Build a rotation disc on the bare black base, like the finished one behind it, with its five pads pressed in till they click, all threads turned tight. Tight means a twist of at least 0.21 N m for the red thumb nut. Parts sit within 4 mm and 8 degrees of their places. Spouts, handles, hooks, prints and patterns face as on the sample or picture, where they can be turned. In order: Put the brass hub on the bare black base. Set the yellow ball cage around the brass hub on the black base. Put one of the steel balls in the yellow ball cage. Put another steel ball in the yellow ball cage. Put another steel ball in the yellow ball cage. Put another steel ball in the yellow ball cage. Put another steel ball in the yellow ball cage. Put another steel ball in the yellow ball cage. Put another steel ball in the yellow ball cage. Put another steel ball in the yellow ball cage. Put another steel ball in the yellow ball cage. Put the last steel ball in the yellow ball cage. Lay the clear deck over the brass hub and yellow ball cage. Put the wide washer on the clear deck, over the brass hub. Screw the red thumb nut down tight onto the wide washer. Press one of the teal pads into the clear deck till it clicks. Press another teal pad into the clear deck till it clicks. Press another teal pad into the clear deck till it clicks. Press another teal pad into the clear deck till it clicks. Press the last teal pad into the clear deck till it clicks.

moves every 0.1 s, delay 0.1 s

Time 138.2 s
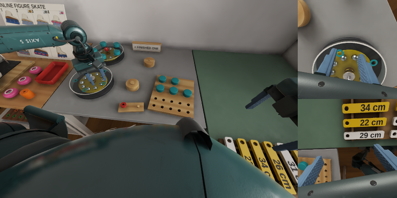C555 R577574275500600500505500400106e632537227 L441597343500600500416501446045e383531296 E517554

L539500467
L539500466499501499500
L538501467499502499500
L535504470e523491522
L530508474500501500500
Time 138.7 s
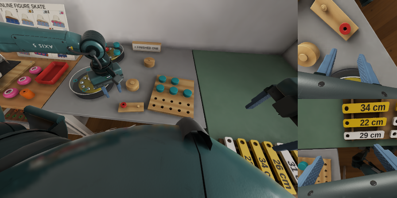C555 R577574275500600500505500400106e632537227 L464598323500600500414501449045e391527305 E517554

L518513485
L509515493
L502510498
hold
hold
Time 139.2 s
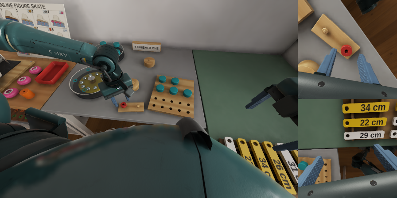C555 R577574275500600500505500400106e632537227 L471603317500600501414501449045e399526312 E517554

L500500501
L500501501
L500507502
L501513502
L501515501
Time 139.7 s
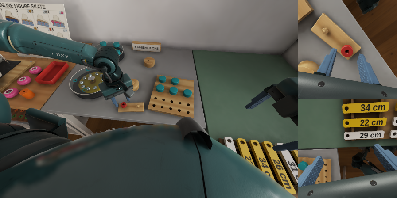C555 R577574275500600500505500400106e632537227 L471605318500600501414501449045e399527313 E517554

L500514501
L500510500
L500506500
hold
hold
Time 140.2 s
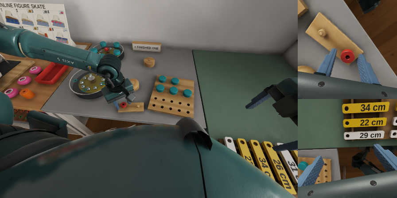C555 R577574275500600500505500400106e632537227 L471611318500600501414501449045e400529314 E517554

L500500500500500500460
L500500500500500500460
L500500500500500500460
hold
hold
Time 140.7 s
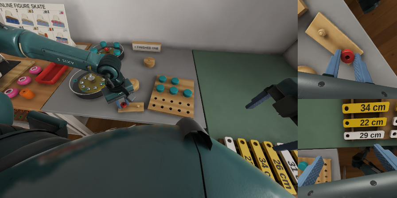C555 R577574275500600500505500400106e632537227 L471611318500600501414501449027e400529314 E517554

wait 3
L500489500
L500477501e495488495
L497471503500499500500e492486492
L492472507499496500500
L482480515499490500500
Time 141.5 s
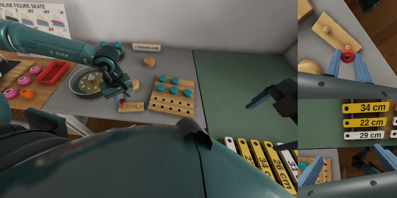C555 R577574275500600500505500400106e632537227 L470603319501600501414501449027e398526312 E517554

L473489523500485500500
L468496527500483501500
L467499528500482501500
L466501528500482501500
L466501528500482500500
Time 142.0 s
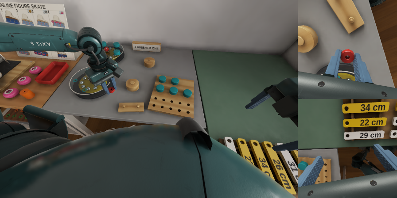C555 R577574275500600500505500400106e632537227 L457597330500600500431500428027e388528302 E517554

L467500528500482500500
L467500528501482501500e495500492
L467501528501482501500
L467500528500482501500
L467500527500482500500
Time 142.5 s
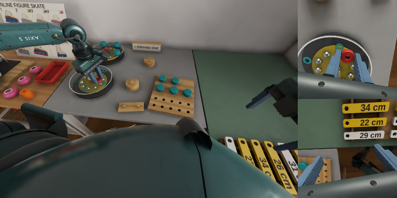C555 R577573275500600500505500400106e632537227 L439597346500600500459500409027e383529296 E517554

L469501526500483500500
L476504520500487501500
L484506514500492501500
L493504507501496500500
L498501502
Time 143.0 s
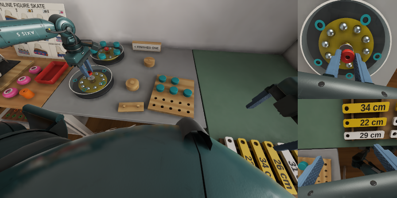C555 R577573275500600500505500400106e632537227 L425598358500600499484499401027e383530297 E517554

hold
L500500500
L500501500
L500504499
L500507498
L500508499
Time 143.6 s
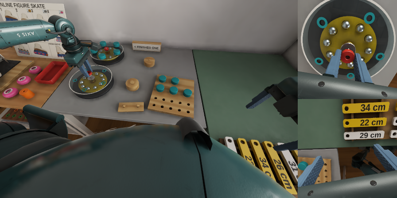C555 R577573275500600500505500400106e632537227 L424599359500600500486500401027e383530297 E517554

L500507500
L500506500
L500506500
L500504500
L500502500
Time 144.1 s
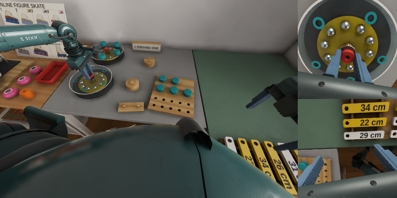C555 R577573275500600500505500400106e632537227 L424603358500600500486500401027e383531297 E517554

hold
hold
L500502500500523500500
L500502500500546500500e500498500
L500502500499555500500
L500502500499556500500
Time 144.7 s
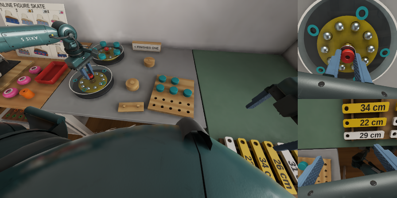C555 R577574275500600500505500400106e632537227 L424603358500600500455500411027e383531297 E517554

L500502499500555500500
L500502499500556500500
L499502499499557500500e501499501
L499502499499556500500
L499502499499555500500
